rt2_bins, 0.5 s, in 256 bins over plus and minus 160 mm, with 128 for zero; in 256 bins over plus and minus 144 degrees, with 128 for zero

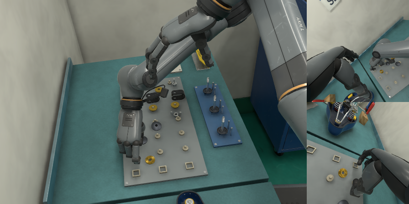R 631 59 39, -1 2 -100, 20 98 2, 26, tips 17 17 108, 27 75 109, 6 44 75, -13 40 67. L 497 91 369, 0 0 -100, -100 0 0, 96, tips 17 13 122, 29 -106 123, 6 -107 125, -18 -107 121. Camera 516 642 753, 7 -75 -66, -100 -1 -8

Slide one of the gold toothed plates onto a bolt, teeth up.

0 106 129 103 128 128 128 199 128 130 128 128 125 128 128 128 128 128 128 128 128 128 128 128 128 128 0 128 128 128 128 128 128 128 128 128 128 128 128
